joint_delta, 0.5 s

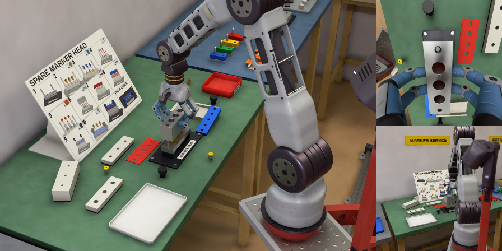R joints 70 20 116 0 46 -22, 452 -442 104, 0 2 -100, 66 -75 -1, 34, tips 18 -25 130, 18 25 129, -18 25 130, -18 -25 130. Torso joints 378. Base. Camera 1003 909 1078, -33 -76 -56, -91 41 0

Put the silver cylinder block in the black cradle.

R500525515500459500485t500512494i500481491m500482492r500519491 B500500500
